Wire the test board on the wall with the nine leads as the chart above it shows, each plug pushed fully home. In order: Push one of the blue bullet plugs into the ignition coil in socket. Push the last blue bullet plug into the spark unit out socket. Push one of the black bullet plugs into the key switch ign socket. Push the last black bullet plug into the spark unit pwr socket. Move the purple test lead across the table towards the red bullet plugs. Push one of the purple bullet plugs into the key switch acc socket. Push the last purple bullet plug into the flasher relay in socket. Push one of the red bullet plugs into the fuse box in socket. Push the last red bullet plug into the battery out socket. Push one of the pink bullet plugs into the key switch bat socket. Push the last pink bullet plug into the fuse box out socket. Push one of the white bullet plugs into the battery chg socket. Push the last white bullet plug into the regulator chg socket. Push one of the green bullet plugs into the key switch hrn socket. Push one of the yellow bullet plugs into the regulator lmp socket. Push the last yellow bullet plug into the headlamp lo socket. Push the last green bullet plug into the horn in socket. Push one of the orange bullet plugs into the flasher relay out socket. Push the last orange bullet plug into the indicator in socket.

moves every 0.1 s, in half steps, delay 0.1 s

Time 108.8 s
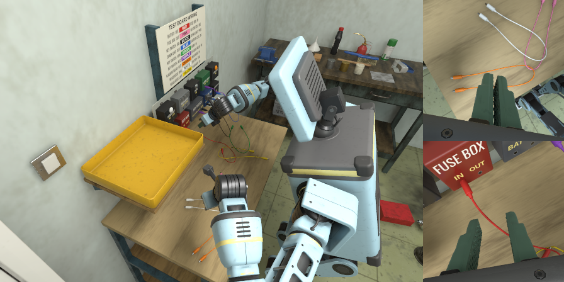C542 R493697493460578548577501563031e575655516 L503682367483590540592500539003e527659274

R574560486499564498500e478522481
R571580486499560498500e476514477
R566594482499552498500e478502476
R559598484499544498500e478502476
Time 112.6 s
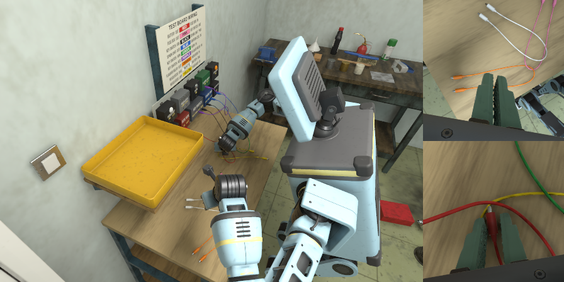C542 R518745498497579561600500505018e572672513 L503682367482590540592500539003e527659274

R494508499500506500482
hold
R498502501
hold
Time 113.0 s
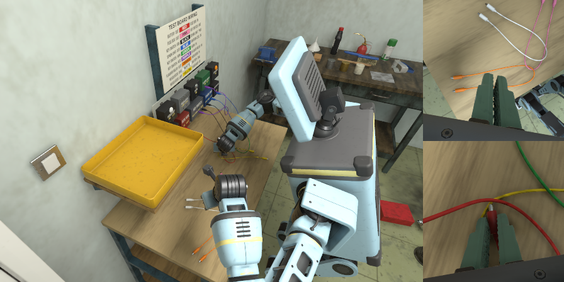C542 R517746498499579562600500502011e571673512 L503682367482590540592500539003e527659274

R498498501
R498476501e503480505
R500446500e503462508
R499410498e507446512
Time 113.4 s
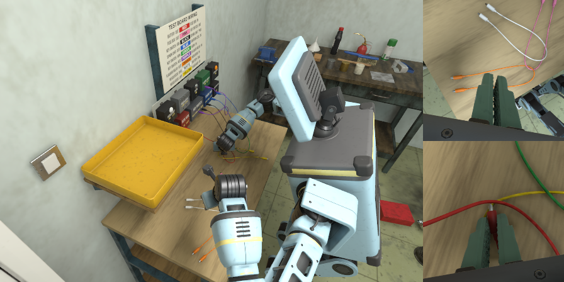C542 R517742498498579562600500502011e571671512 L503682367482590540592500539003e527659274

R494390494500496500500e510440512
R473382487499480503500e506436506
R453396475499464506500e506438501
R433418462498448511500e503450498
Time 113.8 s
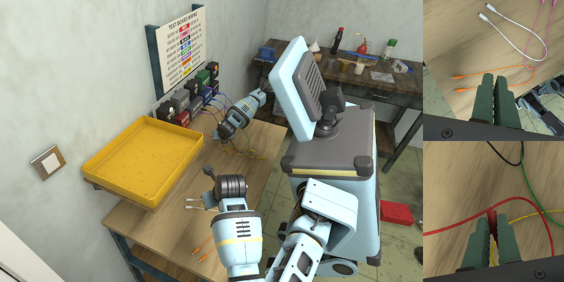C542 R512717495488579560599502516011e573656514 L503682367483590540592500539003e527659274

R420444451497436514500e503466498
R419466447496430512500e503486501
R419472443494428513500e505494504
R418480438490430511500e506500506
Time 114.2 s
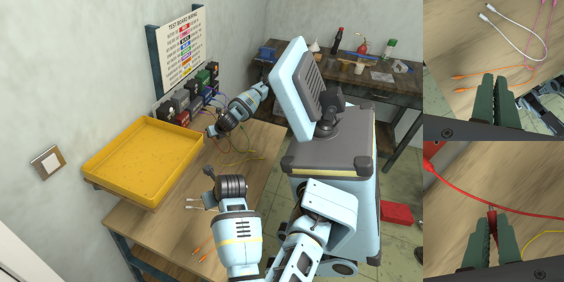C542 R497709486459578546583510555011e574651513 L503682367483590540592500539003e527659274

R415482438490432511500e496508498
R411490445491442508500e485516488
R410498462493456507500e478520481
R423504490495474503500e475516476
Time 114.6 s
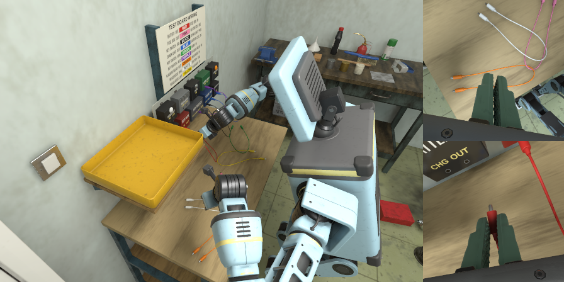C542 R476705473438577515546520586011e571653511 L503682367482590540592500539003e527659274

R444514512e480516480
R469512515
R490506506
hold
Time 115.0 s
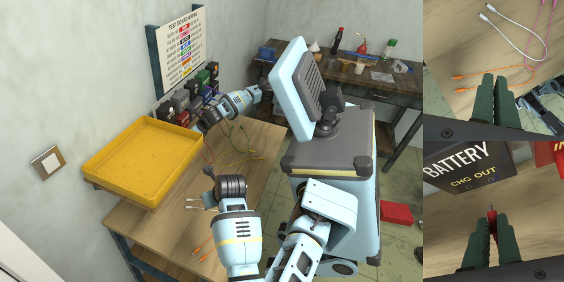C542 R468707475438577512542521588011e568655509 L503682367483590540592500539003e527659274

hold
hold
hold
R489502512
R478504521501502502500
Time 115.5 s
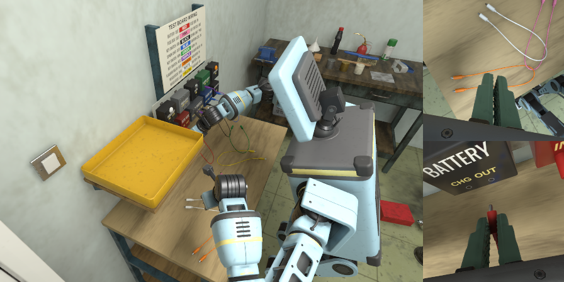C542 R468707475438577512542521588011e568655509 L503682367482590540592500539003e527659274

R474504523
R477502517
R481500512
R484500508
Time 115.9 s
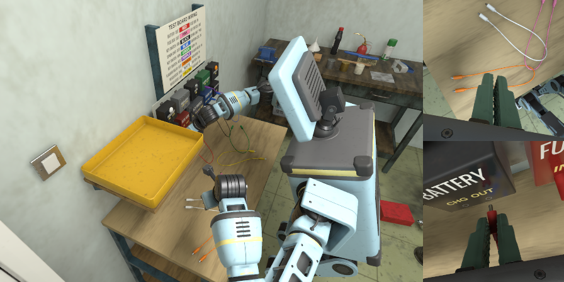C542 R463708479437577513543521588011e567657507 L503682367482590540592500539003e527659274

R485500507
R484500508501500502500
R482500509502502503500
R479500511502502506500
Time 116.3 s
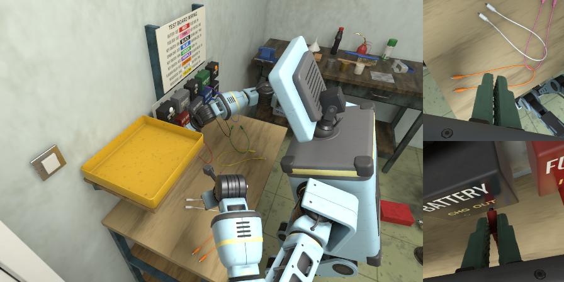C542 R460708480437577513543521588011e565658505 L503682367482590540592500539003e527659274

R475500513
R476498515503500505500
R475500516
R478500514
